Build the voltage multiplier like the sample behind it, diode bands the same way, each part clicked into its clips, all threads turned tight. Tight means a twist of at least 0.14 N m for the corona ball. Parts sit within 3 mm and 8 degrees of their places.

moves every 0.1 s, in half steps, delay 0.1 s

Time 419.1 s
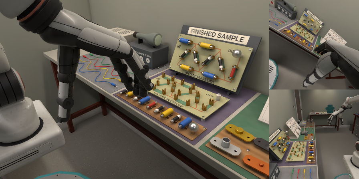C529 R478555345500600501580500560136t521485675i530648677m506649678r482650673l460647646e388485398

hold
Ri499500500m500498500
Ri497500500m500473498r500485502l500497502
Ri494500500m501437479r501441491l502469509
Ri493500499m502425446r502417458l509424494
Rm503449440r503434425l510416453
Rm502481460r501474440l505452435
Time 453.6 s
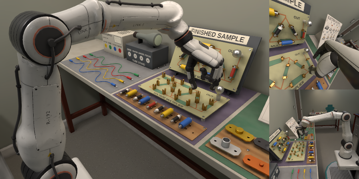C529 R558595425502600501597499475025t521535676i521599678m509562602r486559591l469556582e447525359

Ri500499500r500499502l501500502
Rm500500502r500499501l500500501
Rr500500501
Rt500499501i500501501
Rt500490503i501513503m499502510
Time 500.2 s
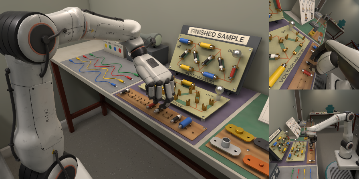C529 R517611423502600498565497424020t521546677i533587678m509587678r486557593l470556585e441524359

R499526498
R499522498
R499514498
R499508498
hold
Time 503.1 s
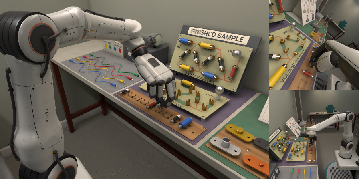C529 R521607425502600498568497427009t521556676i534585678m509586677r486558588l470557579e442525359

R582470523500472500500t502511496i499494498m499495498r500501498l500500499
R591480526502466499500
R596490529502466499500t502513496i499493498m499494498r500501498l501501498
R594496528504466499500
R587508526504468499500t502515495i498492497m500494497r500500498
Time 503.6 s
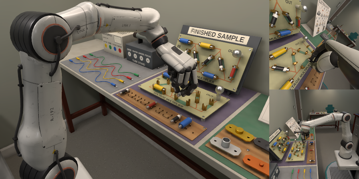C529 R544602432500600498586499449008t521556676i534585678m508585677r486559585l470558577e450527366

R572516520504474499500
R552516516503482497500t503517494i498491497m500493497r500501498l500500499
R528510509503488497500
R511506503t503518494i499490497m500492497l500500498
Rt503519493m499491496r499501499
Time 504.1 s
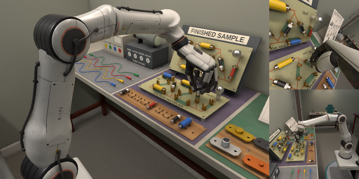C529 R559605437499600499594501466008t521556676i533585678m509585677r486560583l469558576e456529369

hold
R497498499501500497500t503521492i498489496m499490496r500501498l501501499
hold
Rt503523492i498487496l500501499
hold
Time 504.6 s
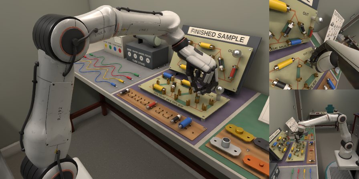C529 R559605437500600500594500466007t521556676i534584678m508585677r486561581l469559573e455529369

hold
hold
Rt504522491m500489495r499500498l501500499
hold
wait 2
R497504503494500502500
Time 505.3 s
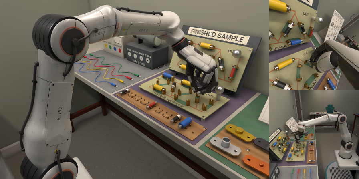C529 R559605437500600500594500466007t521557676i534584678m509585677r485561579l469559572e455529369

R494510506489500504500
R495516504489498504500
R497516499491498503500
R500512500
R501508504
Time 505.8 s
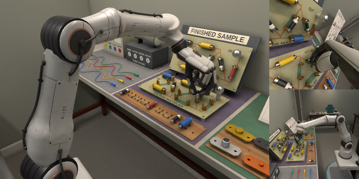C529 R558609438498600491594499467007t521557676i534584678m509585677r485561579l469559572e458530373

R499510503504500501500
R498514501508500499500
R497520499511500496500
R497524499511500496500
R497524499508500497500t503524491i498489496m499492497
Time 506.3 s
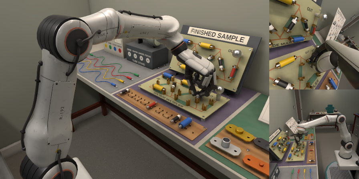C529 R558611438500600499594499467007t521556676i534584678m509583676r485561579l469559572e456529370

hold
hold
R499508503t503518494i499491497m500494498
R499502503t501506498i500497499m500498499l500500501
R499498503t500499500i500501500m500501500l500500501
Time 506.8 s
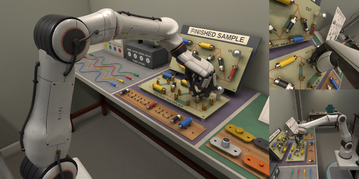C529 R558611438501600499594499467007t520556676i534585678m509584676r485561579l469559572e456529370

R498492501t500499500i500501500l501500500
R487478500502504499500t500498500i500501500m500501500l501500500
R473466496502508499500t500498500i500502500m500502500
R449464492500516500500t500496500i500502500m500503500
R427470489500524500500t501494500i500501500r500498503l501498503
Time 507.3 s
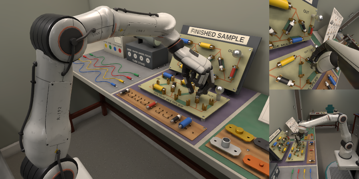C529 R552605438501600500592499460014t520552676i534588678m509588676r485561579l469559572e453528368

R407478487499530498500t501494500i500499500m500501501r500499505l501496504
R395486483498534501500t501495500r501496507l501498507
R391494484498536501500m500498501r500498508
R391498484498538501500r500499506l501500503
R402508484497534503500r500501505l501500502
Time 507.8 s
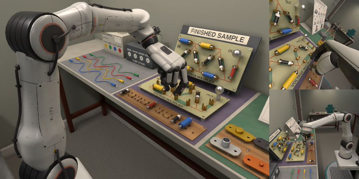C529 R528602434503600500577498436021t521546676i534587678m509588678r486557589l469556580e445525364

R418516488497528503500r500500503l501500502
R442524490497520503500r500500503l500500502
R464526493497512505500l500500503
R484520495
R495512497l501500502
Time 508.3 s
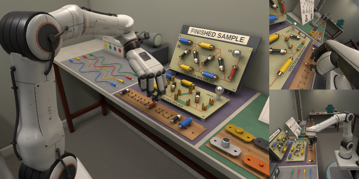C529 R511607431502600498563497422020t521546676i534587678m509587678r486557594l469556584e442525363

hold
hold
R501500497
hold
hold
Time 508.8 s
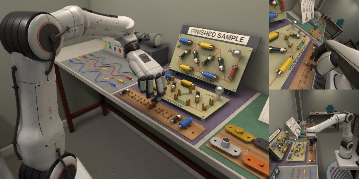C529 R511608431501600498563497422020t521546676i534587678m509587678r486557594l470556585e442525363

R499498498
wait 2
R497506499
R497514499
R498520501
R498524501
R497524499
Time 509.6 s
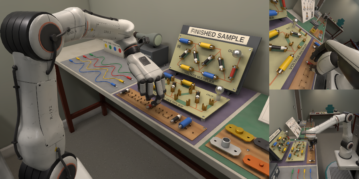C529 R510612432501600498563497422020t521546676i534587678m509587678r486557594l470556585e442525364

R499520498
R499514498
R499508498
hold
hold
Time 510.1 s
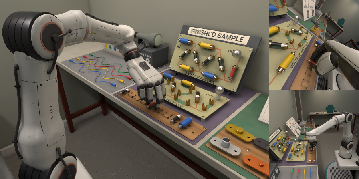C529 R510616432501600498563497422020t521546676i534587678m509587678r486557594l470556585e443526365

Rt501499501
hold
R502500499
R502502499
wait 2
Rt501505500i500494500m500496500
hold
Rt501506500i500499499m500501500
Rt500505500
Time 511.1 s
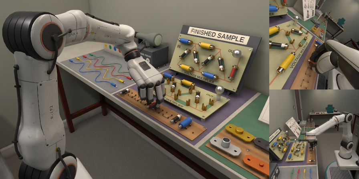C529 R510616431501600498563497422013t521550677i534585679m509585678r486557594l470556585e443526365

Rt500505500
Rt501504498i499496499m500497499
Rt501505498i499494499m500496499r500500497l500500498
Rm500495499r500501496l500500497
R499500498m500497499l500500497
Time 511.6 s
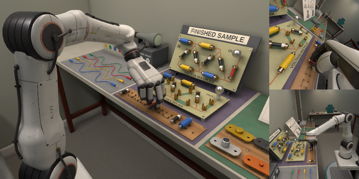C529 R510616432501600498563497422011t521553676i534584678m509585677r486557592l470556583e443526365

R499496498r500500498
R499488498l501501499
R499480498
R506470498t501506498r500501499l501500499
R516460497
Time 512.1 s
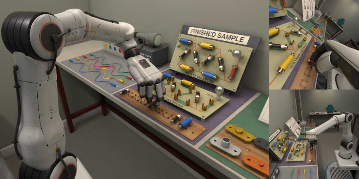C529 R510612432501600498563497422010t521553676i534583678m509584677r486558589l470556581e443525364

R535454492t501508498i499496499m500497499r500501498l500500498
R557458487t501509498i499495499r500500498
R579466484502500499500t501510497m500496499r500500498l500501498
R591476482t501511496i499494498m499495498r499500498
R599484480t501512496i499493498m499494498r499501498
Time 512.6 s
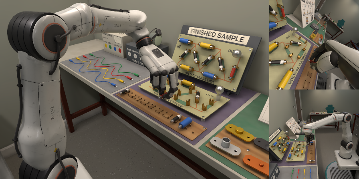C529 R525603429501600499563498422009t521554676i533583678m509584677r486558587l469557578e445526365

R599494480502500499500t501513496i499492498l501500499
R601498481
R599500481t502515495i499492497m500493497r500501498l500500498
R595504481501498497500
R585514482t502517494i498491497m500492497r500501498l500501498
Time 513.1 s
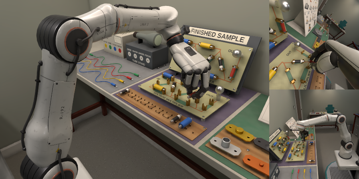C529 R552602425500600499563500422008t521554676i534582678m509584677r486559584l469557576e456530371

R563518487501500497500t502518494l501501499
R541514490t503519494i498490497m499491497r500500498
R521506495t503520493m499491496l501500499
R506502498
R500500500t503522492i498488495m499490495r500501498l500501499
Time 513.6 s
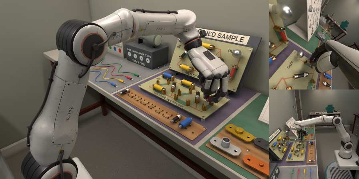C529 R565605422500600500563500422007t521554676i534582678m509583678r486560582l469558574e465533375

hold
Rt503524491i498487495m499489495l500501499
hold
hold
hold
R498506501497500505500i497488496r499501499l500500499
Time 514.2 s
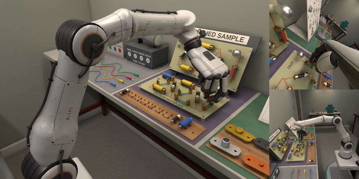C529 R566605423500600500563500423007t521554676i534581678m508583677r486560580l469559573e465533375

R497512503492498509500
R498516501491498511500
R497516499494500508500
R500512500
R501508502
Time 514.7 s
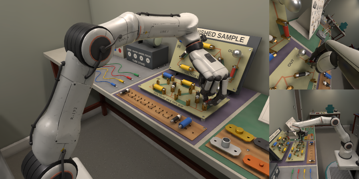C529 R565609423494600494564500423007t521555676i534582678m508583677r485561580l468559572e469536379

R501510502503500497500
R501514502504500494500
R500518500508500491500
R497522499508498491500
R497520499504498494500
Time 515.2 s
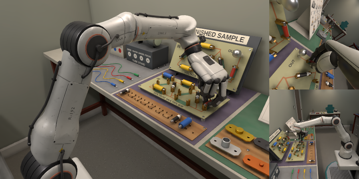C529 R565611423500600499564499423007t520554676i534582678m508582677r485561580l468559572e466534376

R500518500
hold
R501518502501500502500
R501516502t502518494i498490497m500492497
R501510502t501506498i499497499m500497499
R501502502t500499500i500501500m500501500
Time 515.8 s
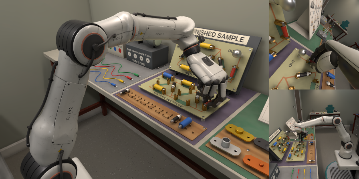C529 R565611423500600500563500423007t520554676i533582678m508582677r485561580l468559572e465534376

R500498500t500499500i500501500m500501500
R497492499t500498500i500502500m500502500
R491480492t500498500i500502500m500502500
R480468484t500493500i500505500m500505500r500499502l500499502
R461466465t501492500i500506499m500506500r500500505
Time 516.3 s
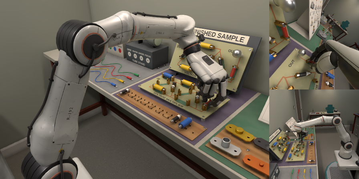C529 R565609423500600500564500423013t520551676i533585678m508585677r485561580l468559572e464533375

R443472450r500497508l501497507
R430478437t501497500i500501500m501501501r500499505l502496506
R422486431m501500501r501496506l502498507
R425500433498502501500r501498505l501500505
R436512441
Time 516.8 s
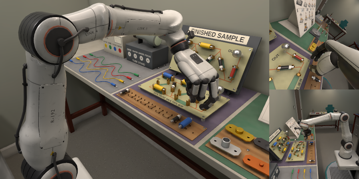C529 R549603409501600501564500423026t521543676i533590678m509590678r486558588l469555580e449525360

R454520458499502503500r500500503l500500502
R472524474r499501502
R488520489
R497510497
hold
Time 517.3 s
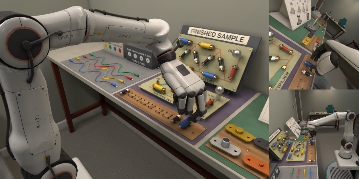C529 R539607399500600501563500422026t521543676i533590678m509590678r486557594l469555584e440524352

R499502498l501500500
hold
hold
hold
R497504499
R496512499
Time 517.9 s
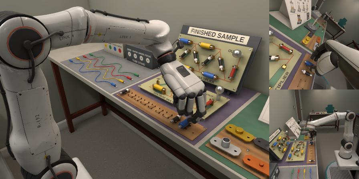C529 R538608399500600500563500422026t521543676i533590678m509590678r486557594l470555584e440524352

R496518499
R497522499
R497522499t500499500
R499518498
R499510498
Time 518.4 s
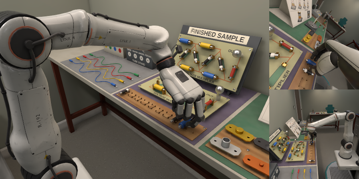C529 R538613399500600500563500422026t521543676i533590678m509590678r486557594l470555584e440524353

R499506498
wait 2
R499500498
hold
Rt500502500i500497500m500497500
Rt500504500i500495500m500495500
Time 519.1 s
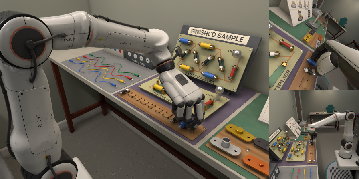C529 R538615399500600500563500422026t521542676i533590678m509590678r486557594l470555584e441524353

Ri500495500m500495500
Rt500504501i501500500m500501500
Rt500503500m500501499
Rt501504499i500495499m500496499
Ri499493498m500494498r500500498l500500498
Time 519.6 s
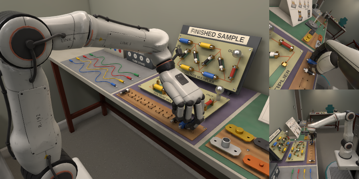C529 R538615399500600500563500422020t521547677i534588678m509589678r486557594l470555584e441524353

R500496500t500504499m500494499r500500497
R498492501t501506499i499495499m499495499r500500496l501501497
R498484501t501508498m499495499
R500474500500498500500i499495499m499494497r500501497l501501498
R501462504500492500500t501511497i499493498m500494498l500500498
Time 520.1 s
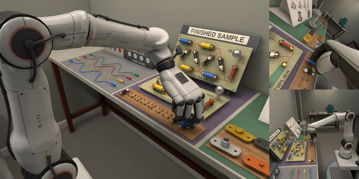C529 R538613399500600500563500422017t521547677i534585678m509586678r486557590l470556581e440524352

R501454510500486500500t501512497m500494498r500501498
R502460518500474500500t501513496i499493498m500494498r500501498l500500499
R503470528500462500500t502514496m500493498l501500499
R504478537500450500500t502515496i498493498r500500498
R503484541502444499500t502516495i498492497m499492497l501501499
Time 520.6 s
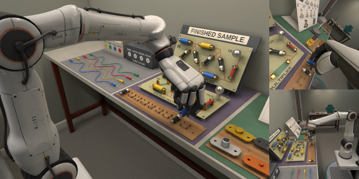C529 R538603404500600499580500440016t521547677i534584678m509585678r486559587l470557579e436523348

R504492543502442499500
R506496542502442499500t501518494i499491497r500501499l500501499
R506498544504440499500
R504498543504440499500t502520494i498490497m500491496r500501498l500500499
R504500543504442499500
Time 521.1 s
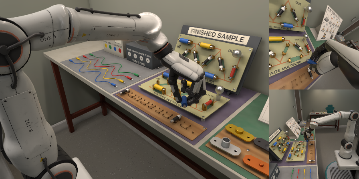C529 R540602415499600499599500486016t521547676i534584678m509584678r486559585l469558577e432523345

R504500543504442499500t502521493i498489496m500490495l501500499
R506502542504442499500t502522492i498488496r500500499l501500499
R506508542504442499500t502523492m499489495r499500498
R506514538504448499500t502524492i498488496l500501499
R505516532504458501500t502525492i498487496l500501499
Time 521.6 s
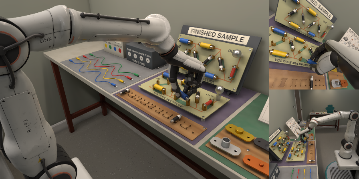C529 R541603429500600499589501546015t521547676i534583678m509584678r486559583l469558576e434523347

R503510522504470501500t503526491m499488495r500501499
R503506514502480499500
Rt503528490i497486495m499487494r500501498l501500499
R500502500503498501500
R499502498t503530489i497485494l500500498
